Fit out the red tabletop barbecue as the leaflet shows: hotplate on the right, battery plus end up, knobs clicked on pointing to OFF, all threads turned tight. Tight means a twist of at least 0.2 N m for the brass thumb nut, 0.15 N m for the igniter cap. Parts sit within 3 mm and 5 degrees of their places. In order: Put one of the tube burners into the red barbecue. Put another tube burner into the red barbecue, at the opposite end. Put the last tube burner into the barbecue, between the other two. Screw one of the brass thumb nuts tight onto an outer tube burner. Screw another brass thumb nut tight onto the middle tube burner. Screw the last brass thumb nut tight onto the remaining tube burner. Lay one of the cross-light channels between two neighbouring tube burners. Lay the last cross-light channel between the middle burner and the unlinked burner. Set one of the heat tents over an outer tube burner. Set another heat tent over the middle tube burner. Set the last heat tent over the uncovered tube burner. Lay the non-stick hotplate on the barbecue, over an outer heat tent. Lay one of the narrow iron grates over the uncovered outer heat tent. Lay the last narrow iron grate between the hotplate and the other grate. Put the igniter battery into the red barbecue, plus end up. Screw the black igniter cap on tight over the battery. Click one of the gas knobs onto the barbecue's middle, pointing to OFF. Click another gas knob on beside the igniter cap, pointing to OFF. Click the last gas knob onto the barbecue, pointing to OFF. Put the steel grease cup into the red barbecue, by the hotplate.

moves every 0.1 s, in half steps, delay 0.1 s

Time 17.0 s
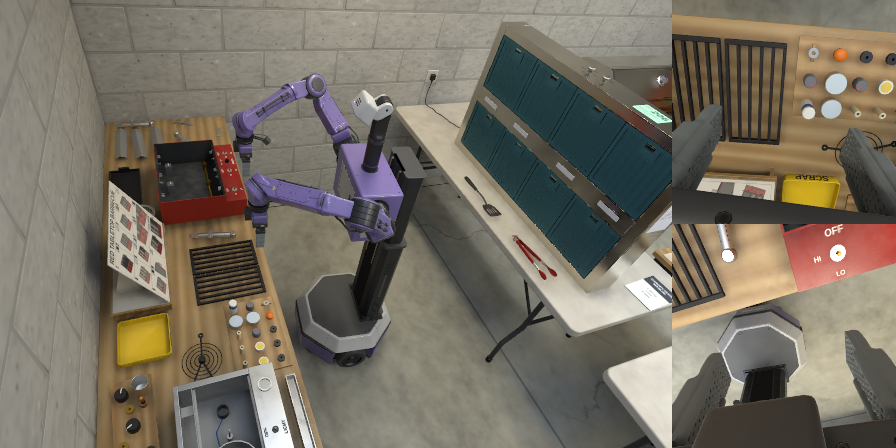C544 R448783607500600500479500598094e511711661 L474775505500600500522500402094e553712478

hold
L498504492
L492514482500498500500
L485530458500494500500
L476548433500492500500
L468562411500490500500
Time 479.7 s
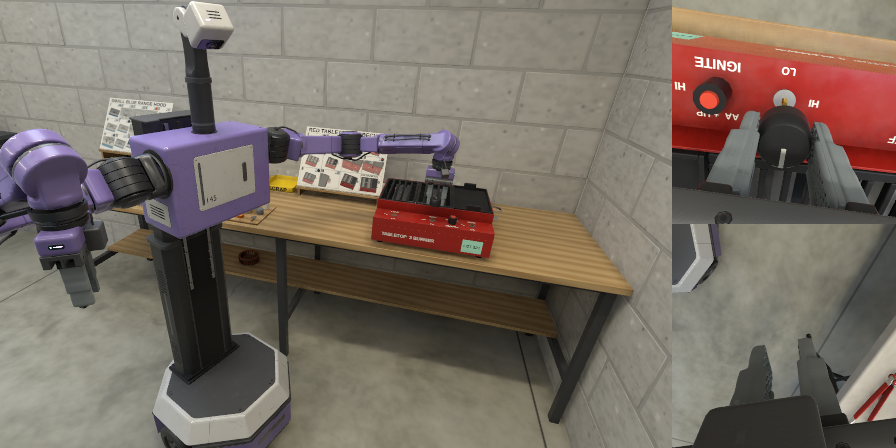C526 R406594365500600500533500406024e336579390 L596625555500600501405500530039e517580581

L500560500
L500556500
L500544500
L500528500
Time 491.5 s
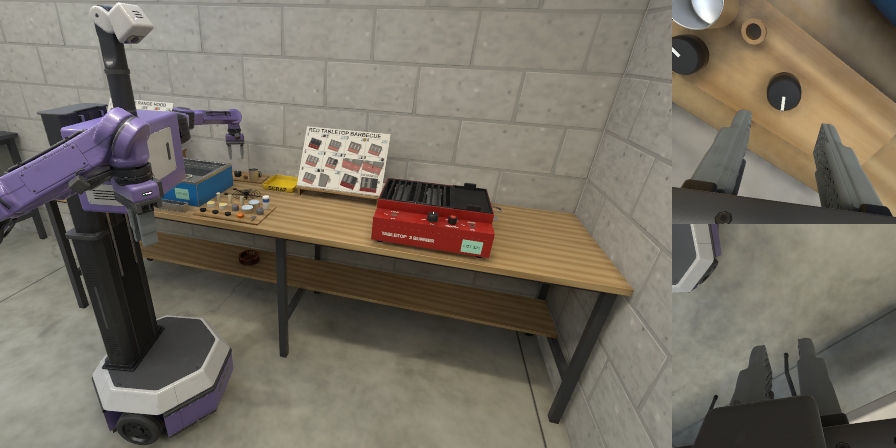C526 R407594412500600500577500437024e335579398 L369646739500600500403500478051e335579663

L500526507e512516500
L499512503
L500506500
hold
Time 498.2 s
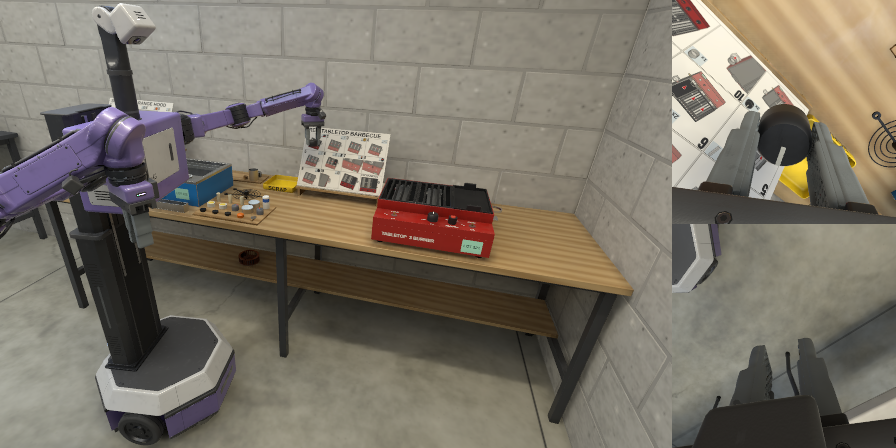C526 R407594409501600500575499434024e334579397 L480602666500600501406501465039e401570651

L504502500 B551499473
R502500499 B558499466
R501502497 B564499461
L504500495 B568499457
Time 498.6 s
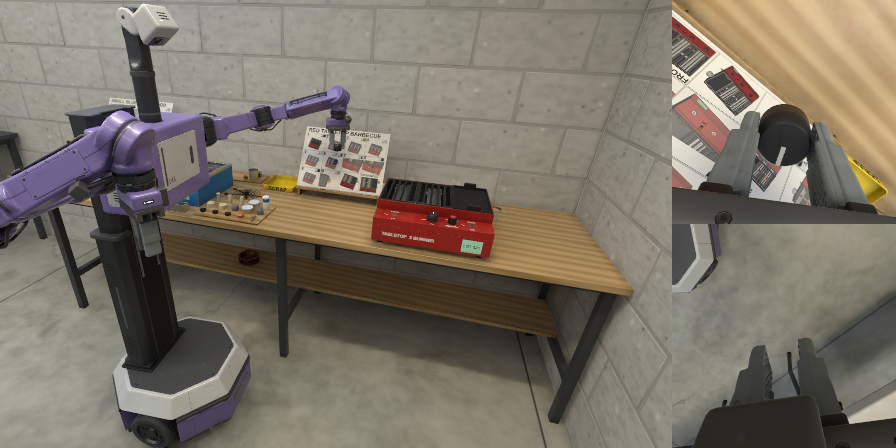C526 R415594401501600500569499428024e342579395 L511602650500600501404501474039e430570642

B572498452
R499500498 B575498449
B576498448
B576498448
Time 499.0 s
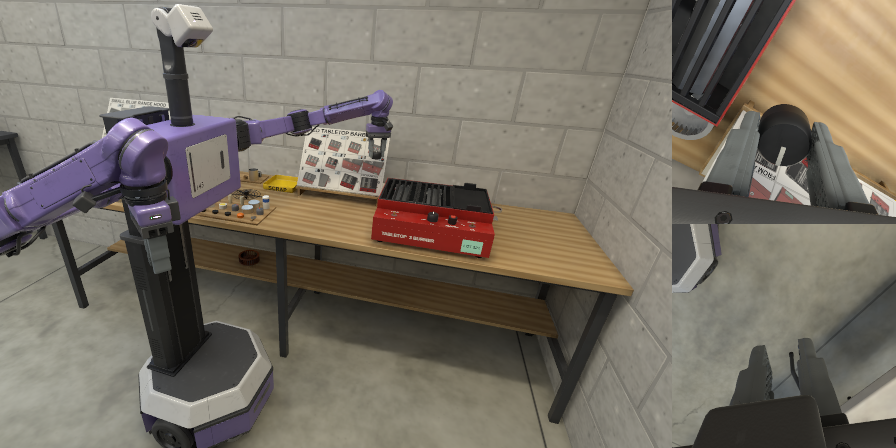C526 R425594387500600500559500419024e352579391 L553603621500600501401500486039e472570624

B574497448
B570497449
B565498454
B560498459
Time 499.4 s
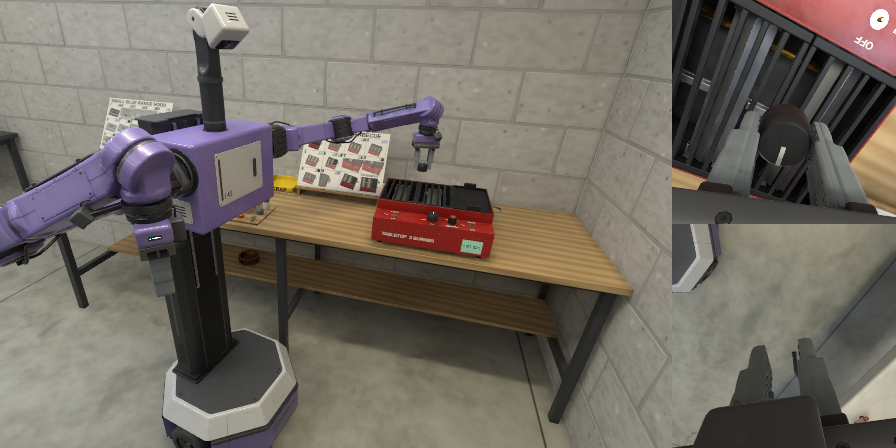C526 R434594371500600500547500412024e361579386 L593603585500600501400500500039e513570599

B553499463
B545499467
B536499475
B527500480
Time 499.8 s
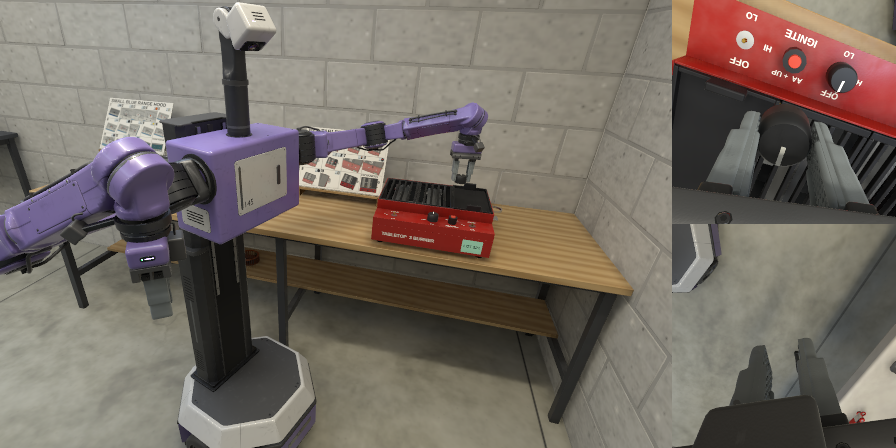C526 R438594358500600500538500407024e367579381 L618603555500600501401500511039e540570578

R498498504 L496496505 B517500488
L495498508
hold
hold
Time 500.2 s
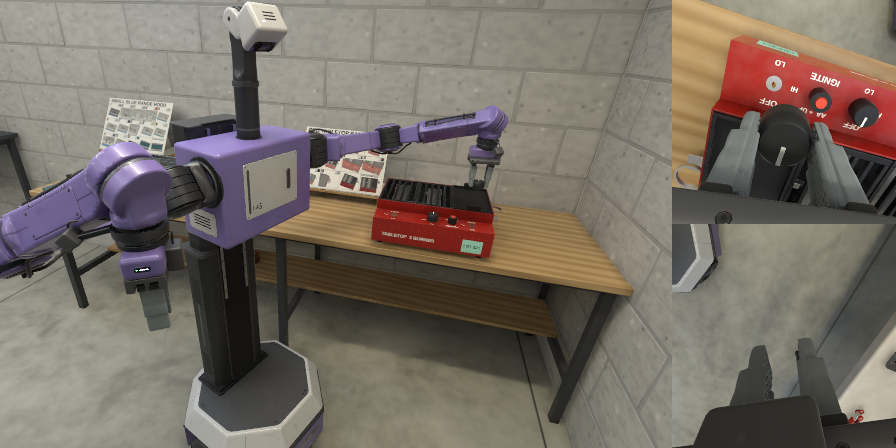C526 R440594354500600500534500406024e370579379 L627603544500600501401500514039e550570569

hold
hold
hold
hold
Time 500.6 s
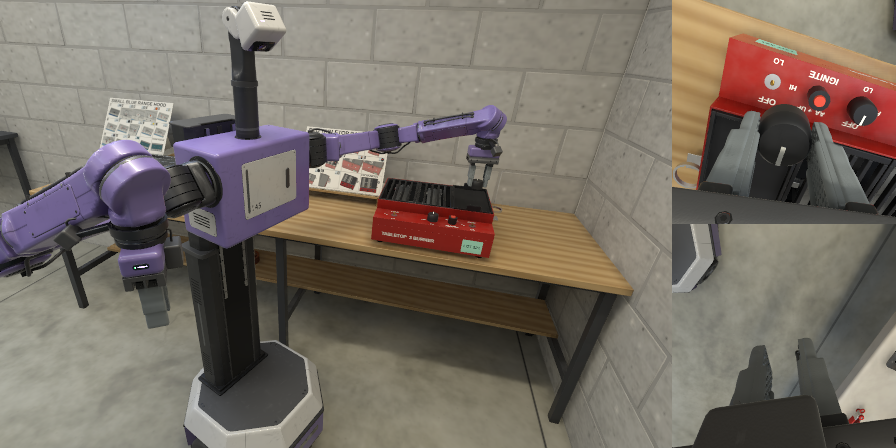C526 R439594354500600500534500406024e369579379 L626603544501600501401500514039e549570570

hold
L502502503
L507512503
L516548506
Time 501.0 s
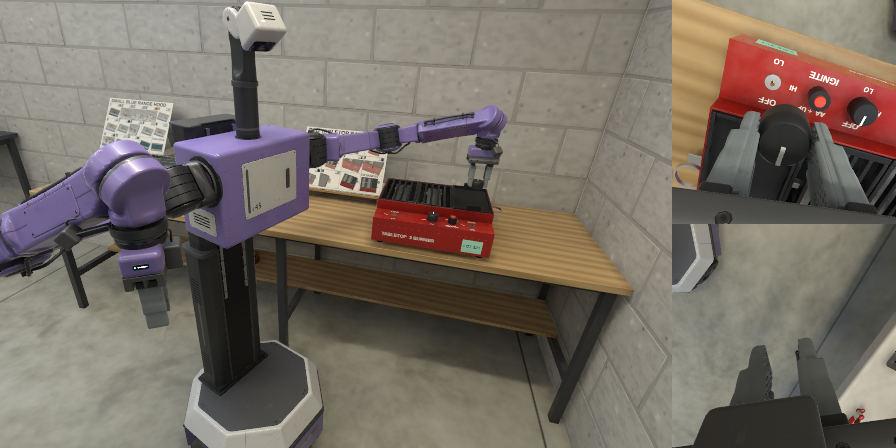C526 R439594354500600500534500406024e369579379 L626603544501600501401500514039e549570570

L523584509500502500500
L522606512
L518602510
L509574506
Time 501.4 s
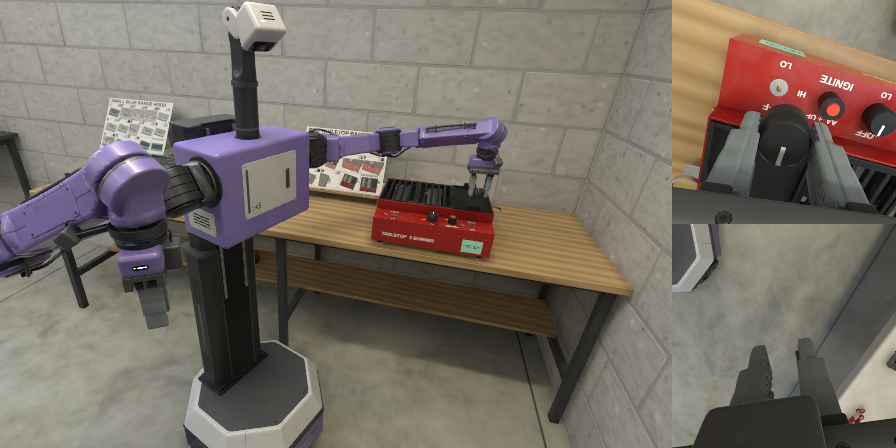C526 R439594354500600500534500406024e369579379 L629614546500600501401500515039e550573568

L502546503
L499520503
hold
L500502500
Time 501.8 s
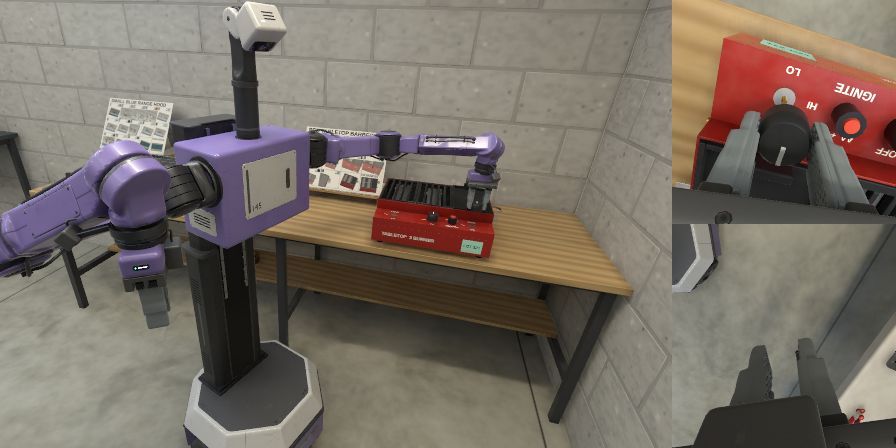C526 R439594354500600500534500406024e369579379 L630624546501600501401500515039e550576569

hold
hold
hold
L500512500
L502526499e499514498
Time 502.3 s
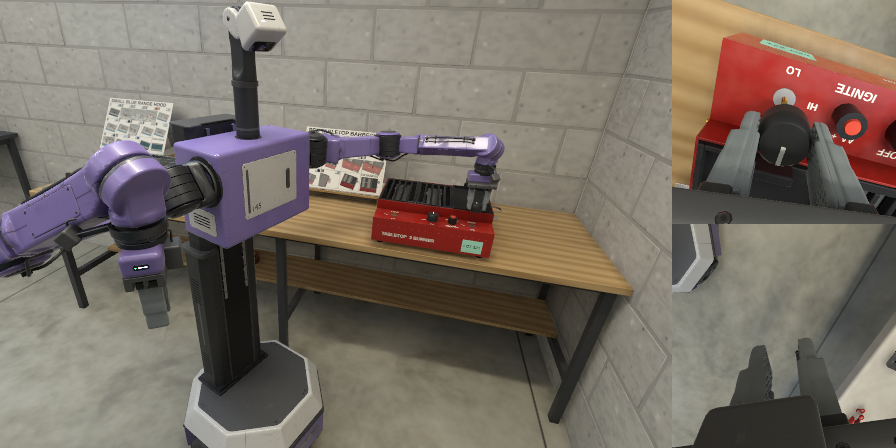C526 R439594354500600500534500406024e369579379 L630625546501600501401500515039e550576569

L502548499e501522497
L502560499
L500556500502500499500
L500544500
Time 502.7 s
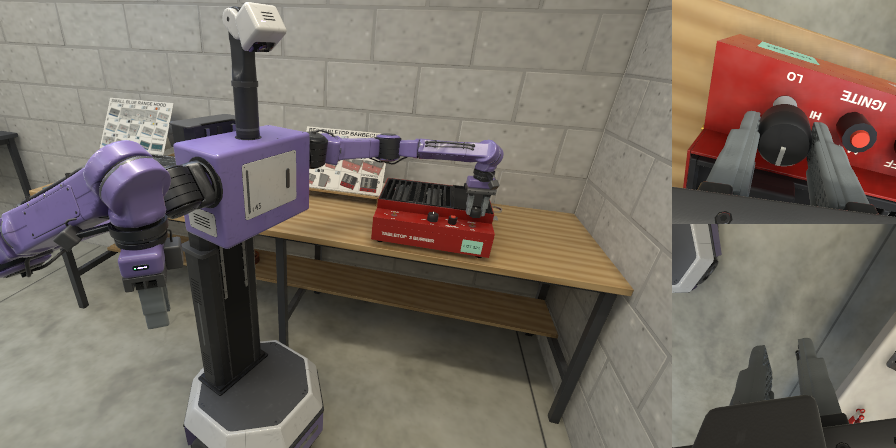C526 R439594354500600500534500406024e369579379 L631631546500600501401500515039e550579569

L500526500
L498520501
hold
hold
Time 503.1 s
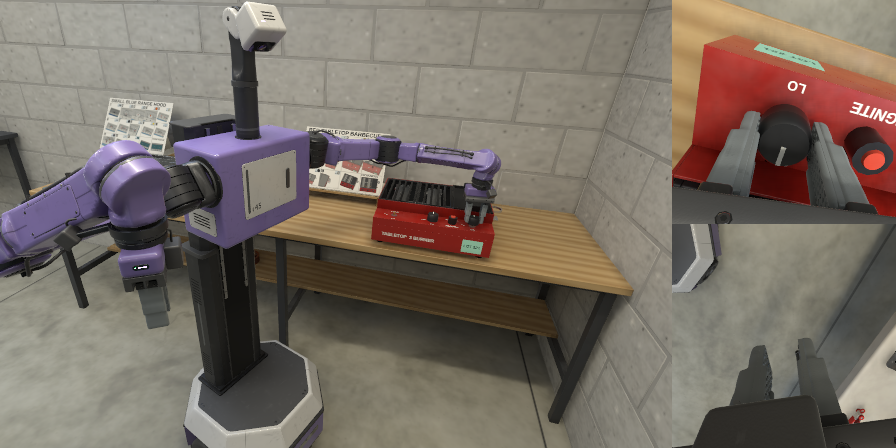C526 R439594354500600500534500406024e369579379 L631638546501600502401501515039e550580569

hold
hold
hold
hold
L500506500
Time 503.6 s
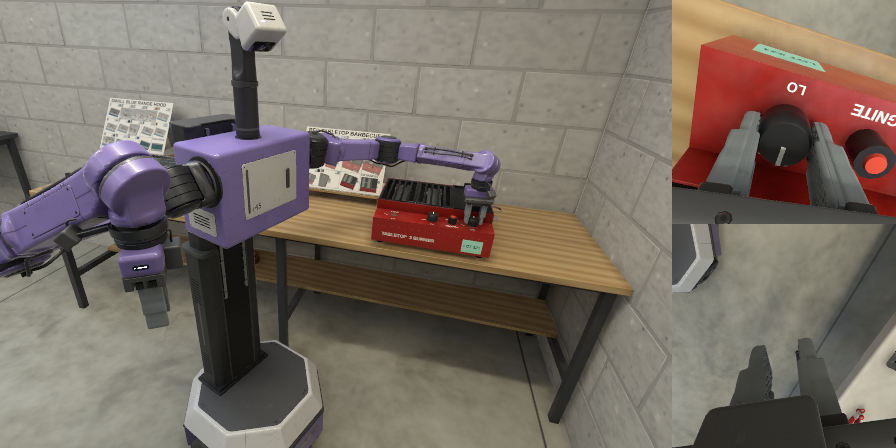C526 R439594354500600500534500406024e369579379 L631638546501600502401501515039e550580569

L500510500
L500516500
L500516500
L500520500
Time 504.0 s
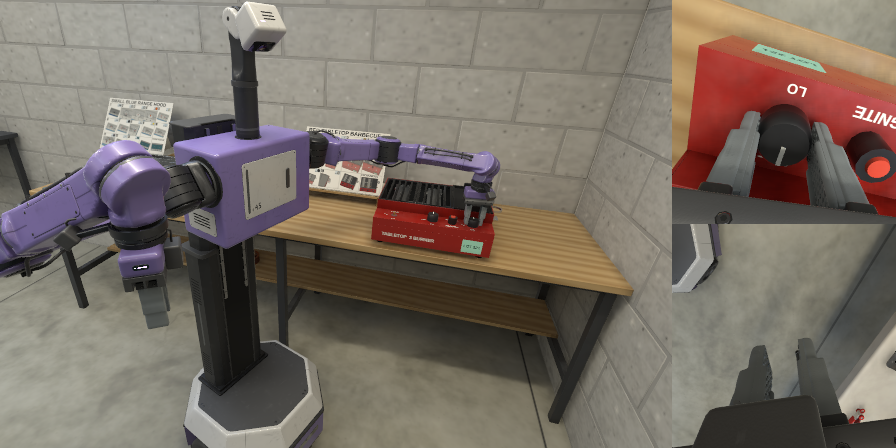C526 R439594354500600500534500406024e369579379 L631639546501600501401501515039e550581569

L500524500
hold
hold
L501514502
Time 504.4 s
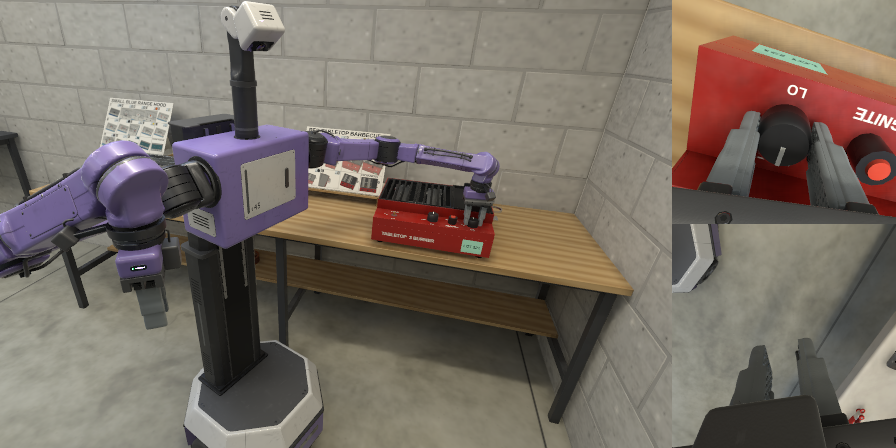C526 R438594354500600500534500406024e369579379 L631640546502600501401502515039e550581569

L501508502
L500500500
L500494500
hold
L500492500
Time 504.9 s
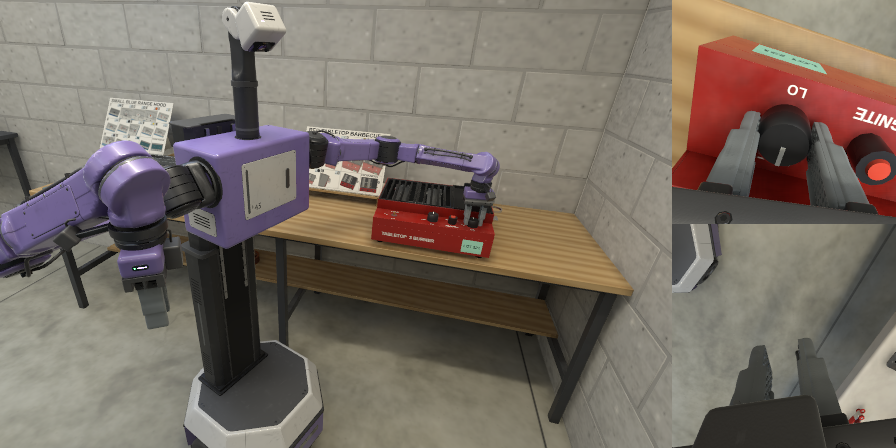C526 R439594354500600500534500406024e369579379 L631640546501600501401501515039e549581569

hold
hold
L500492500501500502510
hold
hold
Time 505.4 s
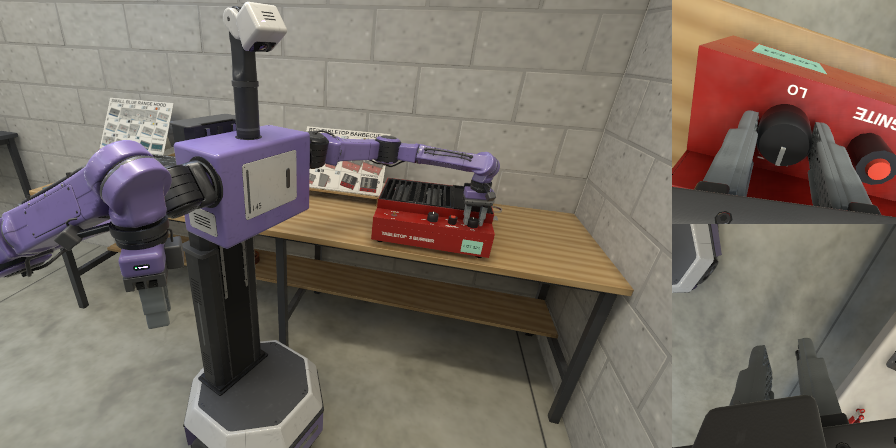C526 R439594354500600500534500406024e369579379 L631639546501600501401501515049e549580569

L500502500
L500500500
L500486500
L496466500500504500500
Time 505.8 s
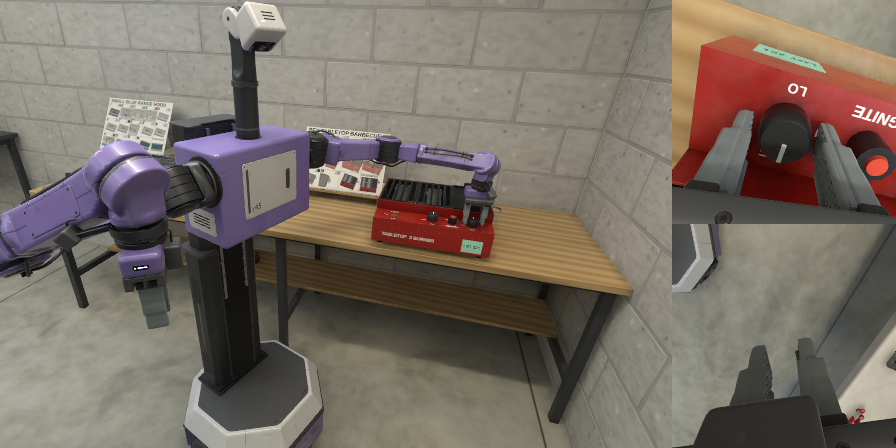C526 R439594354500600500534500406024e369579379 L631639546501600502401500515049e550580569

L486436500500512500500
L469414500500524500500e482480535
L445410499500544500500e469482555
L422420500500562500500
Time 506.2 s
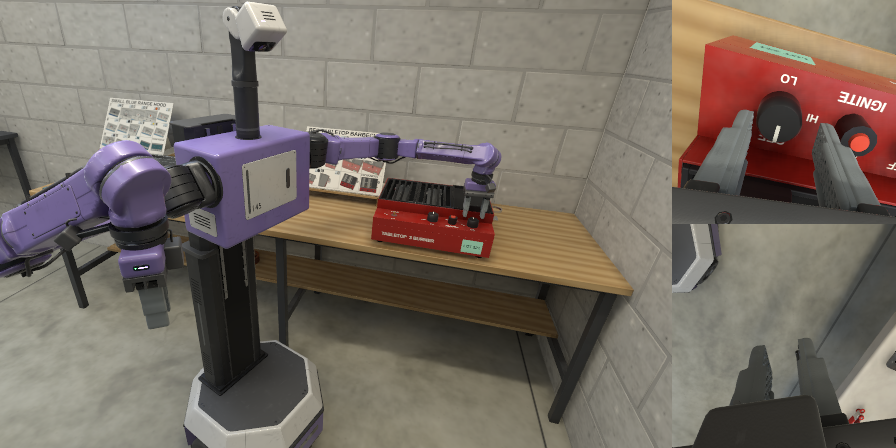C526 R439594354500600500534500406024e369579379 L629630546501600502402500521049e548578571

L406438500498574501500
L400450499499580503500
L397458499500582504500
L399462498502582503500
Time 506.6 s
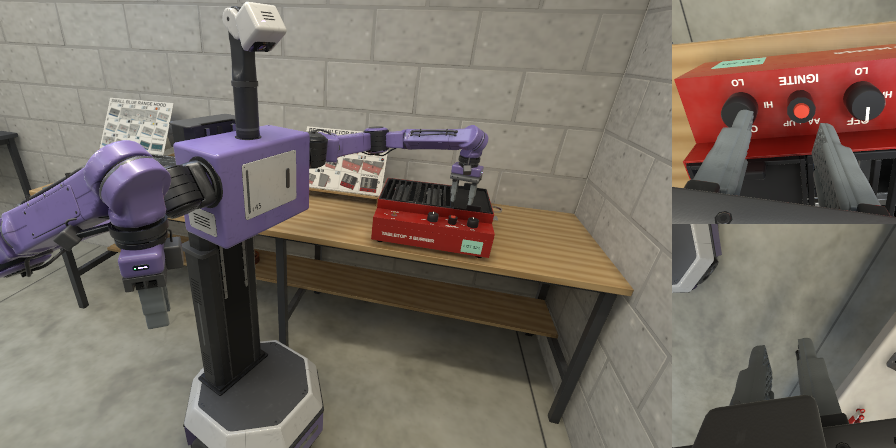C526 R439594354500600500534500406024e369579379 L614618546502600501418501557049e540575584

L399462498500580504500
L397462499499580503500
L397460499499582503500
L397460499499582503500
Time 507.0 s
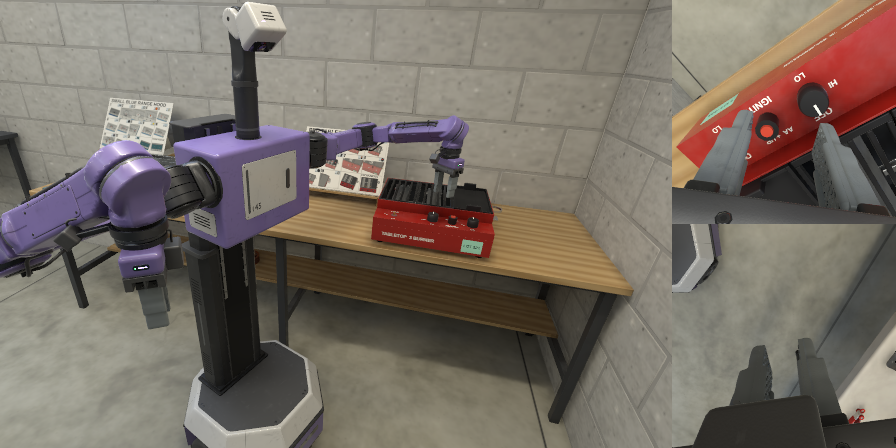C526 R439594354500600500534500406024e369579379 L597611546502600501454500589049e530573594

L399460498502582503500e447492531
L402462498502580503500
L409468498502572503500
L423476499500560504500
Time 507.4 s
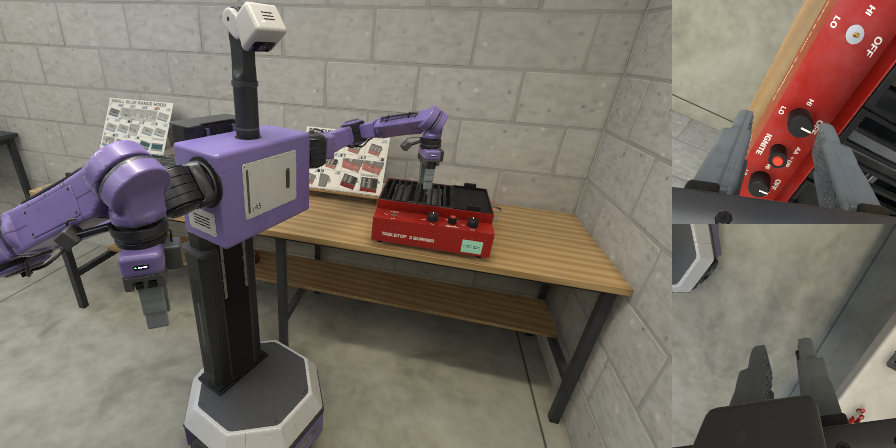C526 R439594354500600500534500406024e369579379 L580604545502600501501499600049e520572600

L450492499500540504500
L474506500499522503500
hold
L498508501
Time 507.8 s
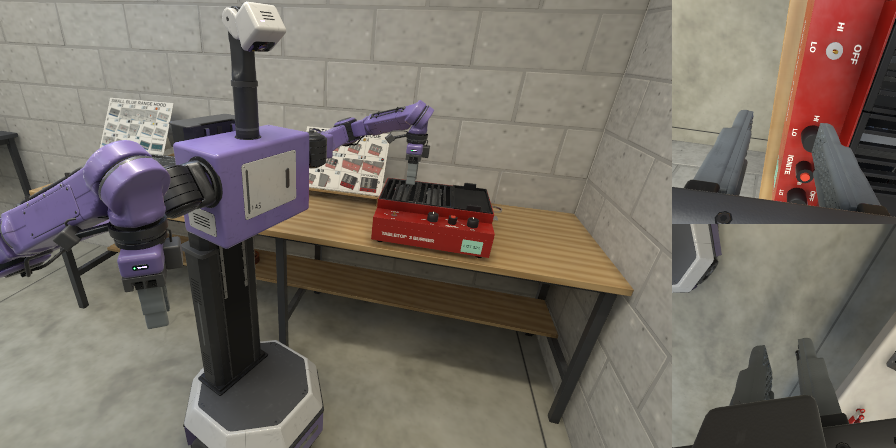C526 R439594354500600500534500406024e369579379 L569601545501600500529499596049e515573603

hold
hold
hold
hold
B496500501
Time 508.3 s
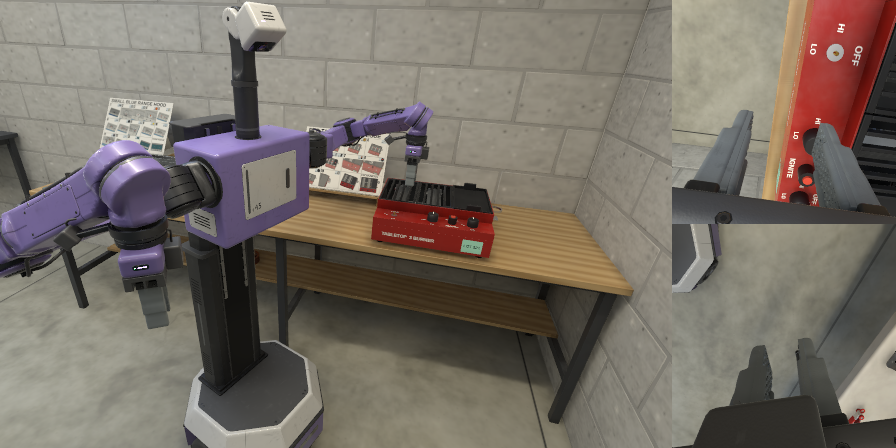C526 R439594354500600500534500406024e369579379 L569602545501600500529500596049e514573603

B488500503
B478500507
B469500511
B461499514
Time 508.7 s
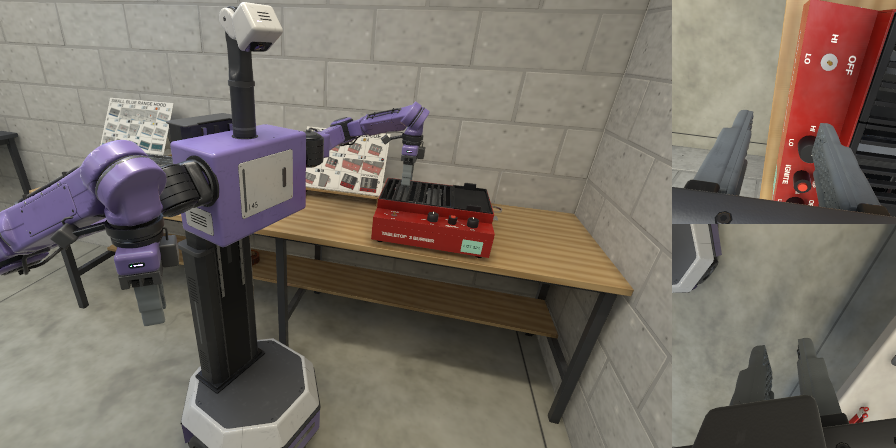C526 R436595357500600500535500406024e366579381 L565603549500600500529499596049e510573606

B453499516
B445499517
B438499517
B433499519
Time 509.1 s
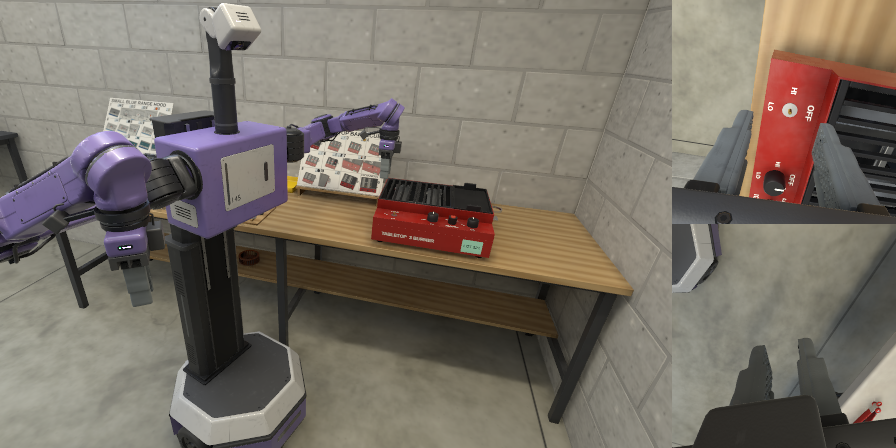C526 R425594368500600500539500408024e356579388 L546603565500600500525500597049e491573619

B429498520
B426498521
B424498521
R500500500 B423498519
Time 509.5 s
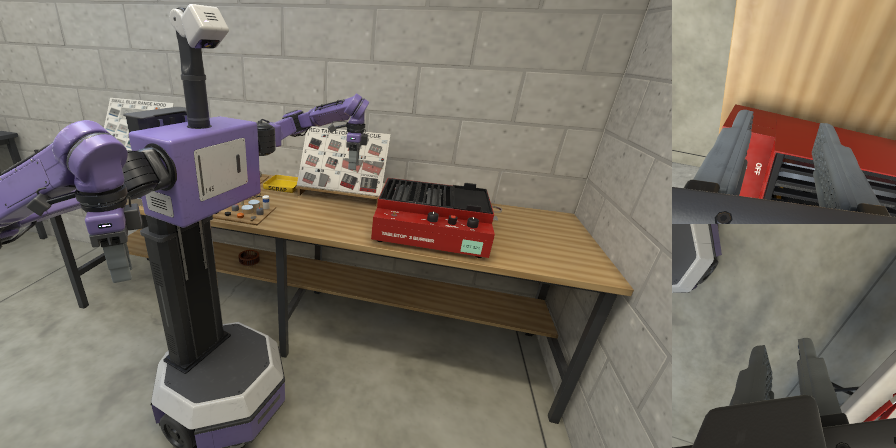C526 R409594383500600500544500410024e339579399 L518603587500600500519500598049e461573637

B423498520
B424498520
B427499519
B431499518
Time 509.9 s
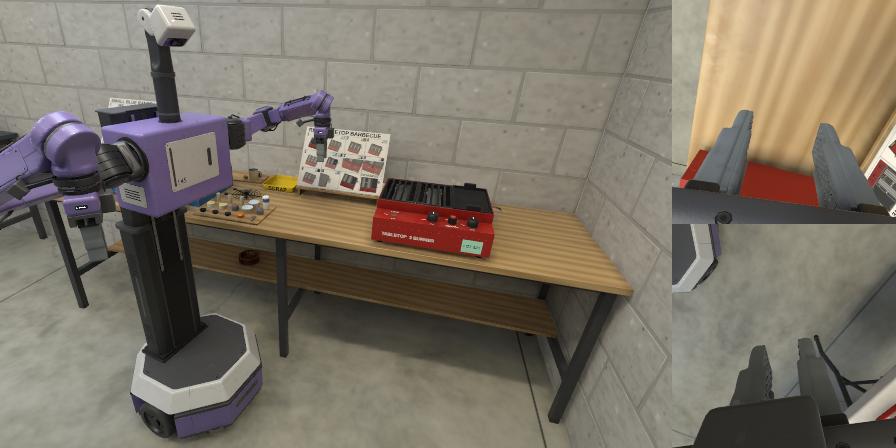C526 R389594399500600500549500413024e319579410 L487602608501600500513500599049e427573655

B436499517
B442499517
B449499514
B457499512
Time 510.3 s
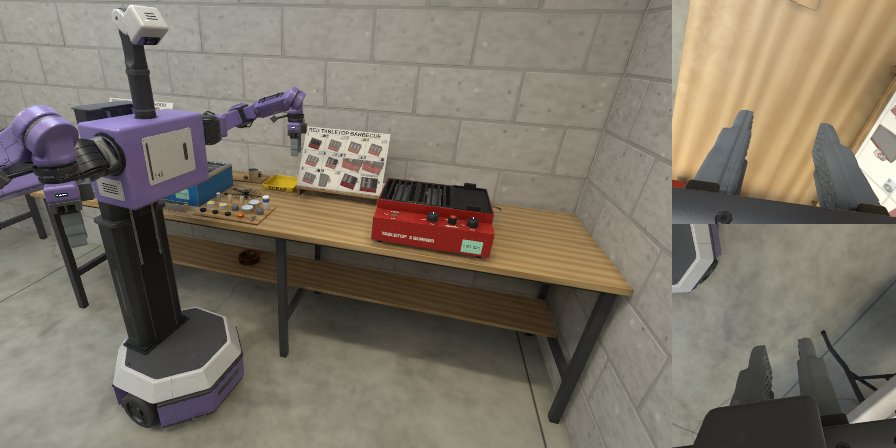C526 R373594410500600500553500415024e302579419 L460602624501600500509500600049e398573668

B465499509
B473500506
B482500503
hold
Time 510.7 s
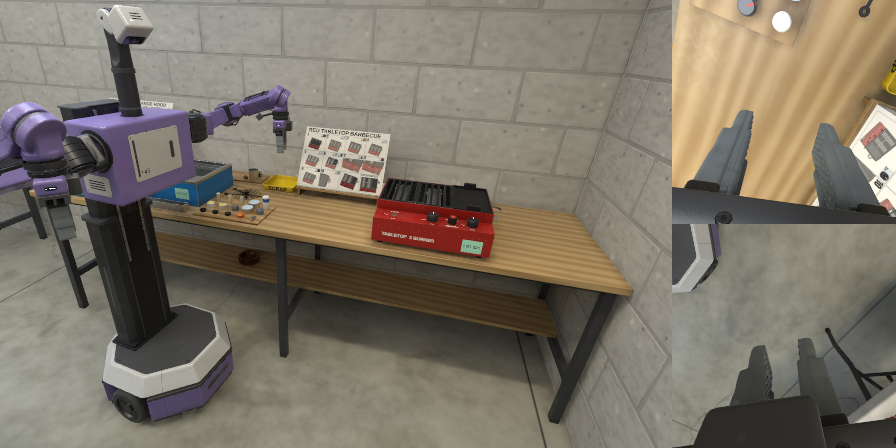C526 R364594416500600500555500417024e292579423 L446602632501600500506500600049e380573675

hold
hold
hold
hold
